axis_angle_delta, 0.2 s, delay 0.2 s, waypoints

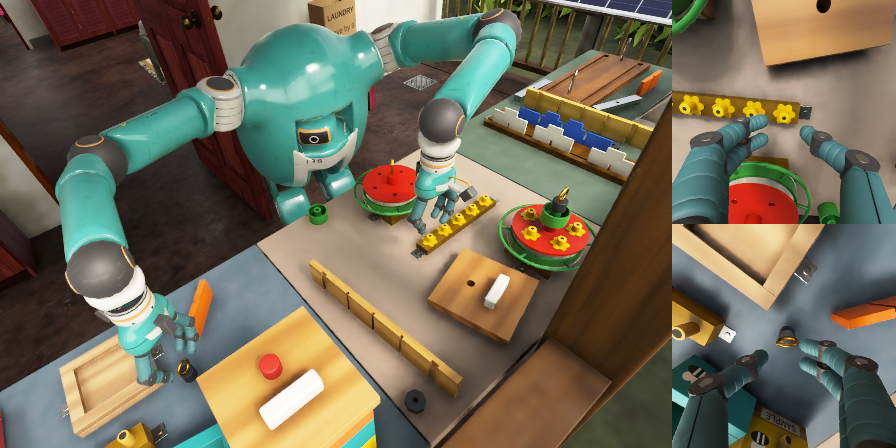R 585 -489 71, 3 0 -100, -76 65 -2, 34, tips 0 -26 146, 12 25 146, -12 25 146. L 546 47 76, -1 1 -100, 23 -97 -1, 34, tips 0 26 145, 12 -25 146, -12 -25 147. Base. Camera 996 -331 654, -67 25 -70, 44 89 -10

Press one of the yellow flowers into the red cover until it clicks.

right position: 0.0 0.0 0.0; rotation: 0.10 -0.15 -0.98 0.5; gripper: 3.4; thumb: 0.0 0.0 0.0; index: 0.0 0.0 0.0; middle: 0.0 0.0 0.0
left position: 0.3 0.0 -1.9; rotation: -0.30 -0.62 -0.73 0.8; thumb: 0.0 0.0 0.0; index: 0.0 0.0 0.0; middle: 0.0 -0.1 0.0
base: 0.0 0.0 0.0
